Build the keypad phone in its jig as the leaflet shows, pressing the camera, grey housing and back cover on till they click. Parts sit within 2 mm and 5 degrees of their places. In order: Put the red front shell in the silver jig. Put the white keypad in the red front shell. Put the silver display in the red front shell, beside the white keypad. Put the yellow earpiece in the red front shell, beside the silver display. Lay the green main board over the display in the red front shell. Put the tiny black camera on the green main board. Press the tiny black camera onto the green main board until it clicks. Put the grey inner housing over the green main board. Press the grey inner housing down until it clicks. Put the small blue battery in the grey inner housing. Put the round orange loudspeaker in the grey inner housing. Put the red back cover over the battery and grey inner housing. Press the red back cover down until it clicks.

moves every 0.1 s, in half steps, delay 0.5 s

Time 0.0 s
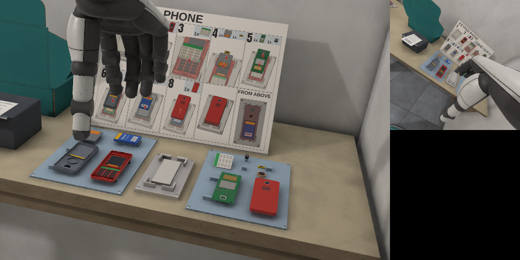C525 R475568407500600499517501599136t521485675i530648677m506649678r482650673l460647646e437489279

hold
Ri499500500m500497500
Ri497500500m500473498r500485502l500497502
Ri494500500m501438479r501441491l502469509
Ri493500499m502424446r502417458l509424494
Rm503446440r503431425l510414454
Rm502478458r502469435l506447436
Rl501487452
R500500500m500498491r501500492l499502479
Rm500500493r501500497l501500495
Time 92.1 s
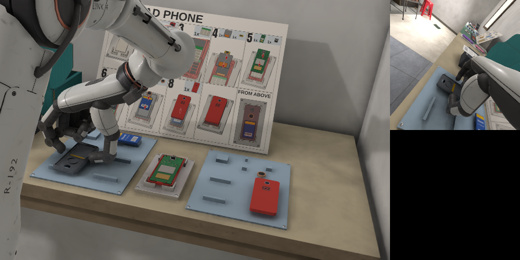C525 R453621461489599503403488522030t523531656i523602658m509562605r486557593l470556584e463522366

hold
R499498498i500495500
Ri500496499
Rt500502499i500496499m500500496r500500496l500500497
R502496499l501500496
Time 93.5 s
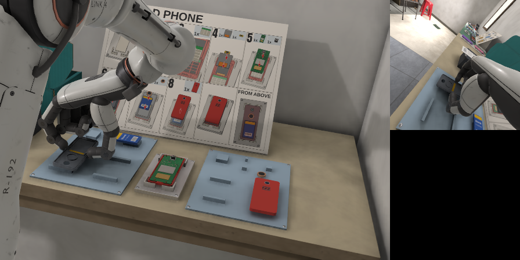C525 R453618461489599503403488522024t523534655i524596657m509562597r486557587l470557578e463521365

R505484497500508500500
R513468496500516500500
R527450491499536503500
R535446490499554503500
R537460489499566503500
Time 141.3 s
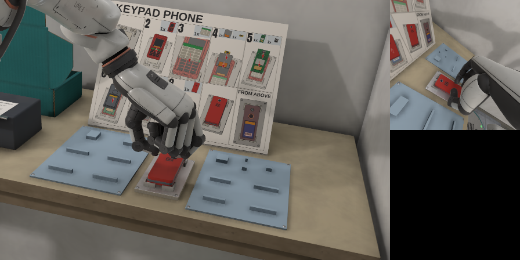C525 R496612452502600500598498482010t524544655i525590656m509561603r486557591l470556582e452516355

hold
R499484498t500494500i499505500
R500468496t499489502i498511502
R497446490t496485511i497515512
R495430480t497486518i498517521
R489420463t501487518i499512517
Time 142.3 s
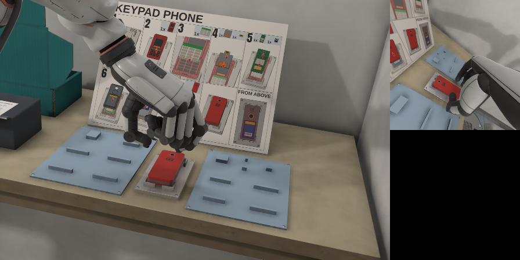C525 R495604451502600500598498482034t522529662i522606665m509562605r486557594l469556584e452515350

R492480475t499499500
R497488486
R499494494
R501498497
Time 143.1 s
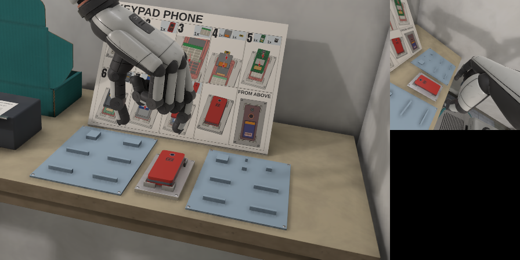C525 R490584435502600500598498482049t522518677i522615678m509562605r486557594l469556584e451512333

hold
hold
hold
hold
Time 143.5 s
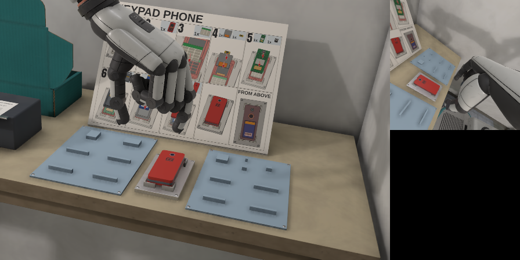C525 R490584435502600500598498482049t522518677i522615678m509562605r486557594l469556584e451512333

hold
hold
hold
hold
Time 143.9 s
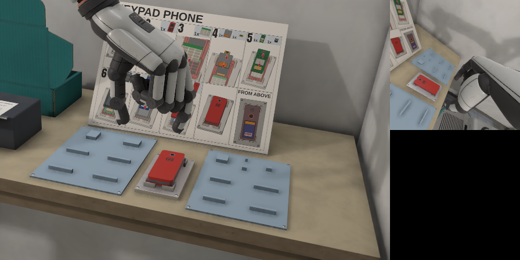C525 R490584435502600500598498482049t522518677i522615678m509562605r486557594l469556584e451512333

done
